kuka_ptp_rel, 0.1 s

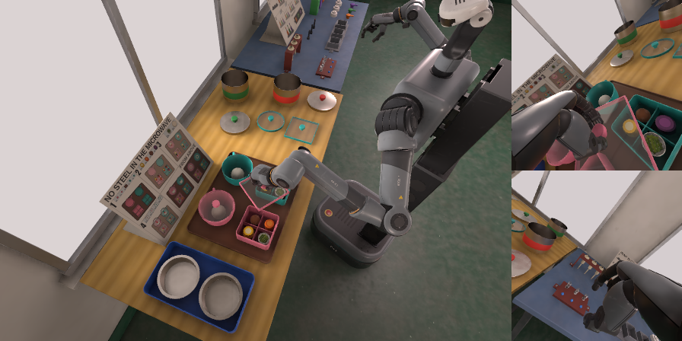R joints -16 52 35 130 75 -72 -8, 468 -419 236, 24 8 -97, 91 34 25, 26, tips 17 17 123, 26 76 125, 6 43 74, -13 41 66. L joints -40 38 50 131 69 -76 -9, 307 544 149, 1 -1 -100, -100 -4 -1, 18, tips 16 -27 123, 25 -63 125, 6 -61 124, -14 -42 56. Torso joints 627. Base. Camera -39 942 1026, 39 -40 -83, -73 -69 -1

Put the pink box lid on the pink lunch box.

R: GRIP(26.1)
L: PTP_REL {A1 -0.21, A2 -0.38, A3 0.95, A4 -1.23, A5 -1.78, A6 0.14, A7 2.15}
L: GRIP(3.4)
